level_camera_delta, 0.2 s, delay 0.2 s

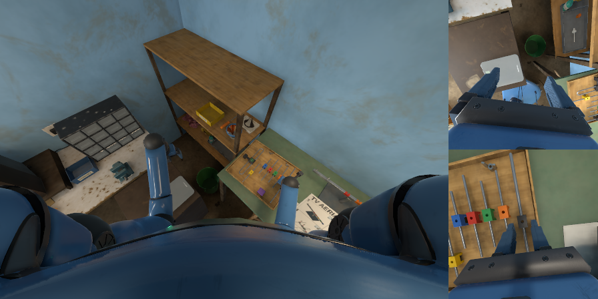R 377 911 292, 26 92 28, 74 0 -68, 33. L -285 717 372, -3 98 17, 94 -3 35, 94. Base. Camera 975, 0 86 51, 100 0 0

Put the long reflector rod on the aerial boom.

R509527512500500500500 L500500501 B500500500
